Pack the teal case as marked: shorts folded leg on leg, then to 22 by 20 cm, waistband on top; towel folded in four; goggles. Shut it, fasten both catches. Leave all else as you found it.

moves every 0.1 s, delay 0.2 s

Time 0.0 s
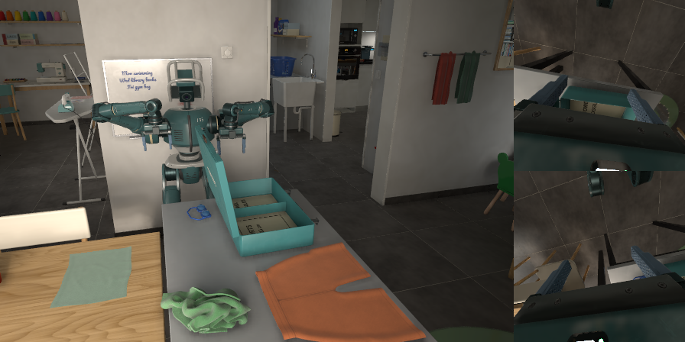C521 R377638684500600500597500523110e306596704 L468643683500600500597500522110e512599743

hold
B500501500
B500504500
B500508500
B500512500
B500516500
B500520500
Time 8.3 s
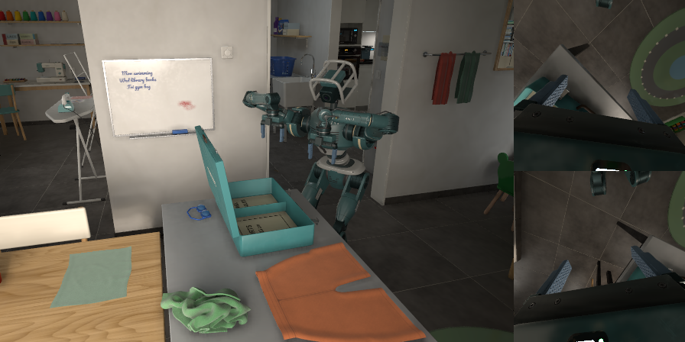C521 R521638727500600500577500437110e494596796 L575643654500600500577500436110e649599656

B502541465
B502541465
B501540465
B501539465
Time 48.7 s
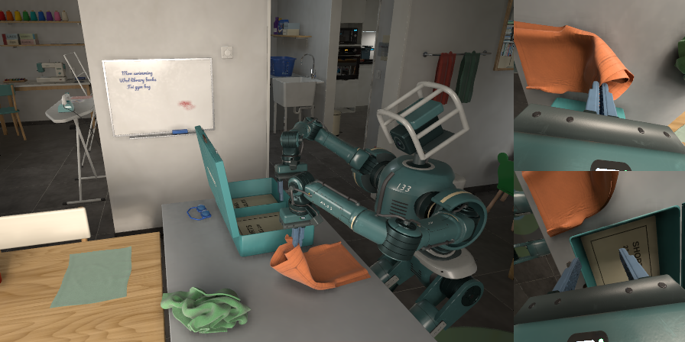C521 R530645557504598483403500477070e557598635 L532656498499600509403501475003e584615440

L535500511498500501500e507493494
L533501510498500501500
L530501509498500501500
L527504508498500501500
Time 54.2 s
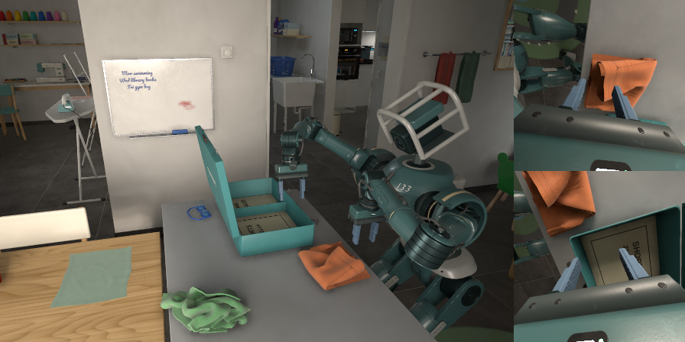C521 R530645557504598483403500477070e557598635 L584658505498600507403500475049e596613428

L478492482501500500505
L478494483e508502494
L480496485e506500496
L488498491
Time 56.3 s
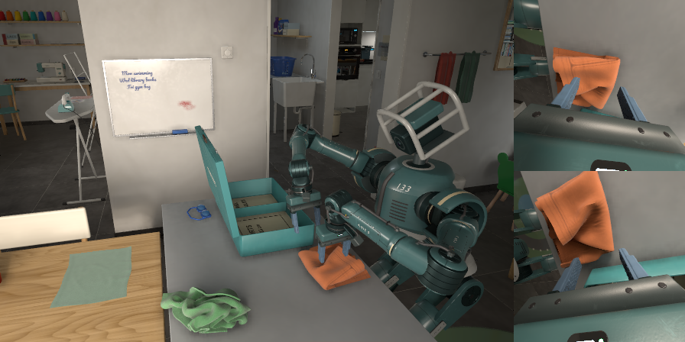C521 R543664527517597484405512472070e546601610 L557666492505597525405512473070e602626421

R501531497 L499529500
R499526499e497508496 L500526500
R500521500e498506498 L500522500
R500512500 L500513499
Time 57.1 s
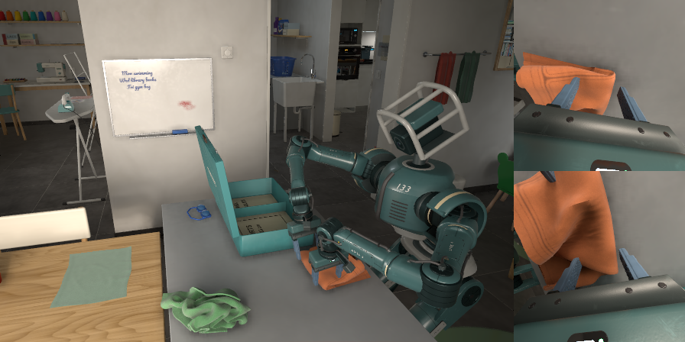C521 R545684524519597484405514472070e542611604 L555685492506596527405514472070e601634421

R500502499 L500502500
R500505499 L500504500
R500509498 L500507500
R501510498 L500510500
R501509498 L500509500
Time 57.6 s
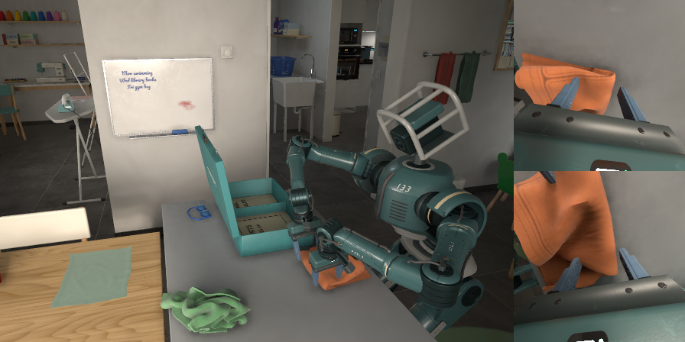C521 R545686523519597484405514472070e541612603 L555686492506596527405514472070e601635421

R500507499 L500506500
L500503500
hold
hold
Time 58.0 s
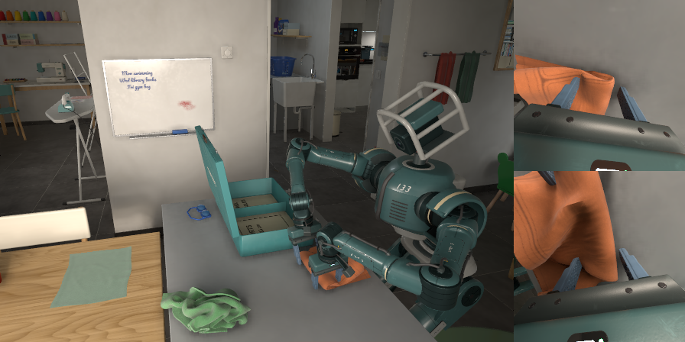C521 R545689523519597484405514472069e541613603 L555688492506596527405514472070e602636422

hold
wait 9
R502502501500500498495 L502503500501500498495
R503503501501500497500 L504503501501500497500
R505503501501500496495 L505503502501500496500
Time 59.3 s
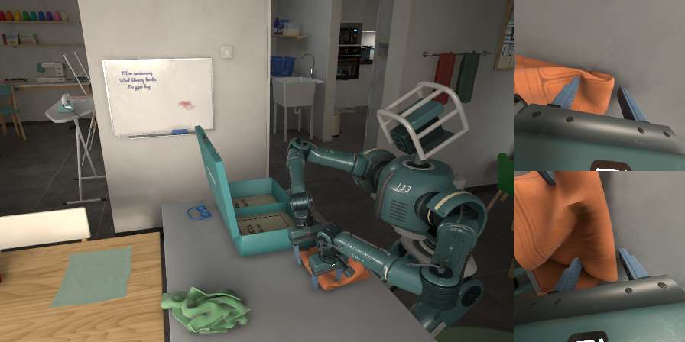C521 R545689523519597484405514472065e541613603 L555688492506596527405514472070e602636421

R507503502502500495500 L507504502501501495495
R508503502502500494495 L508504502502501494500
R508503502502500494500 L508504502502500493495
R508503502502499494495 L508504503502500493500
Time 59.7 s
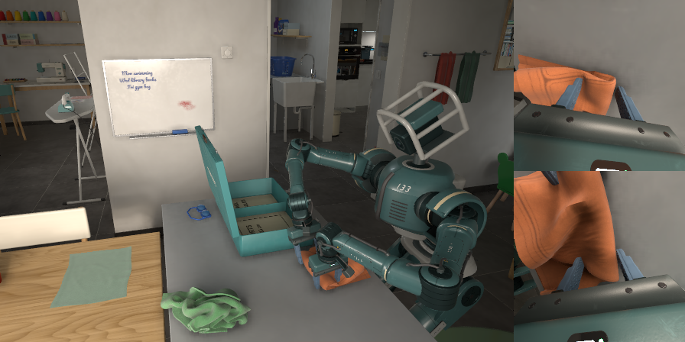C521 R546689523523596485406518473056e541614602 L555688492509595528406518472061e601636422

R508504502502499494500 L509504503502500493495
R508504502502500494495 L509505503502501493500
R509504502502500493500 L508505503501501493495
R508504503502499494495 L509505503501501493500
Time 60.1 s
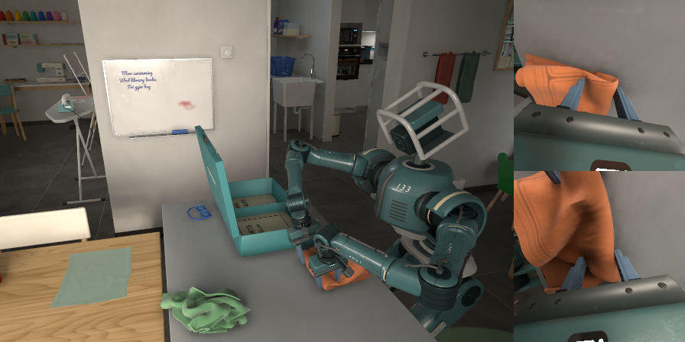C521 R546689523527595486407523473048e541615602 L556688492514594530407522472053e601636422

R509503503502499494500 L509504503502500494495
R508503502502500495495 L510504503502500494500
R508502502 L509503503501501495495
R506501501501500497495 L507503502501501496500
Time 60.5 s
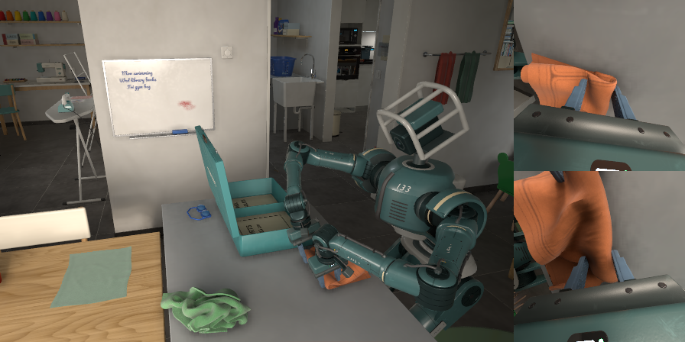C521 R548688524532594488408528473040e540616602 L558688493518593531408527472045e601637422

R505501501 L505502502501500497495
R502500501500500499495 L504501502
R502500501 L503501502500501498495
R501499500500500500495 L502501501
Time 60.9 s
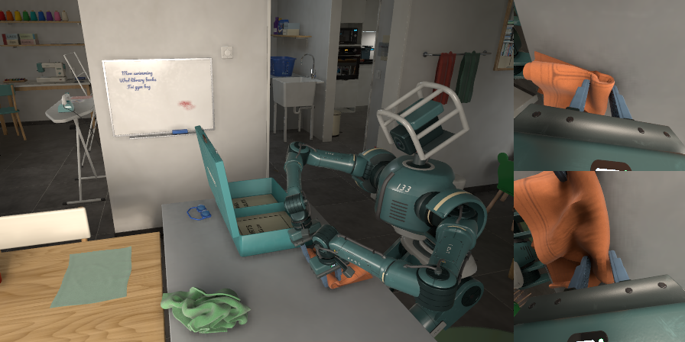C521 R550688524535593489409531473030e540616602 L559688493521593532409530473036e601637422

R500500500 L500500500500500500495
R500500500500500499495
L500500500500500500495
R500500500500500500495
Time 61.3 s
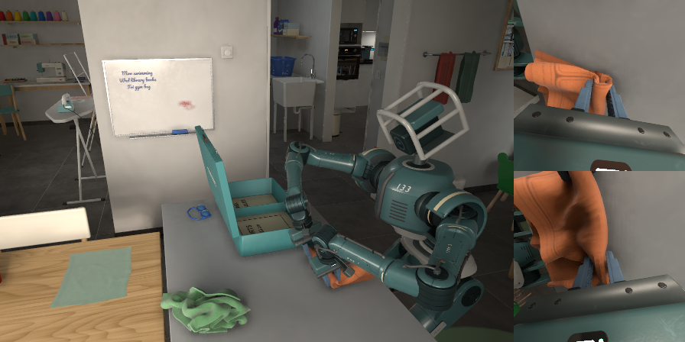C521 R550688524535593489409531473021e540616602 L560688494522592531409531473026e600637423

R500500500 L500500500500500500495
R500500500500500500495
L500501499500500500495
R500501500500500500497 L500501499
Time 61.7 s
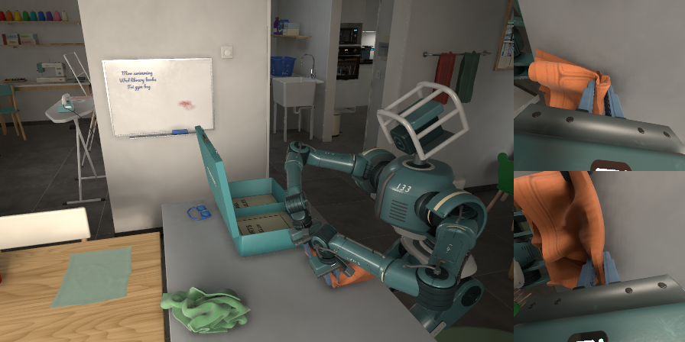C521 R550688524535593488409531473011e540616602 L560687494522592532409531473019e600637423

L500501499500500500495
hold
L499502499
R500501500500499500497
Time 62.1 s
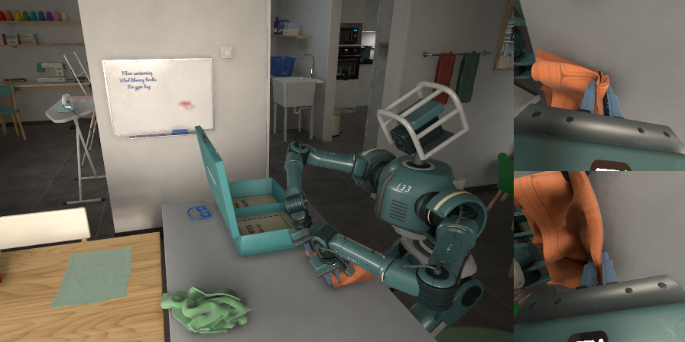C521 R550688524535593488409531473010e540616602 L560687494523592532409532473015e600637422

L499502499499500501495
hold
hold
L500502499500500500500
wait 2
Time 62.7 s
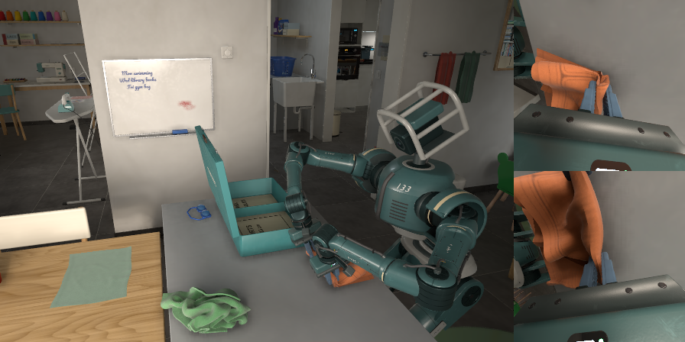C521 R550688524535593488409531473009e540616602 L560687494522592532409531473014e600637423

hold
R502493501500500501500 L501494500499500502500
R503485502500500502500 L503486500499500503500
R504480502500500503500 L504480500499500504505
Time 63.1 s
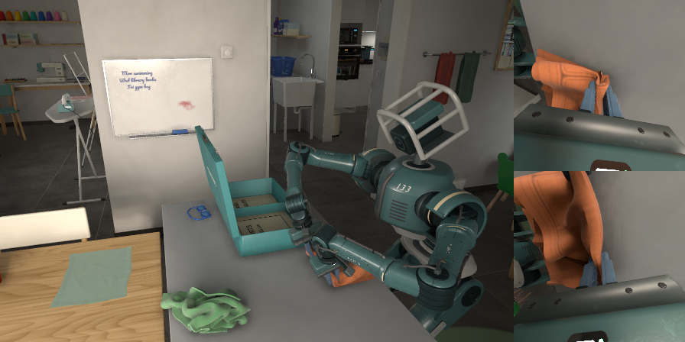C521 R550688524535593488409531473009e540616602 L560687494523592532409532473014e600637422

R505478501499500504500 L504477501499500503500
R504475501499500504500e506479506 L504474501498500504500e502484498
R504471501499500504500e507478506 L504471501498500505500e503482498
R504468501499500505500 L504468501499500505500e504484497
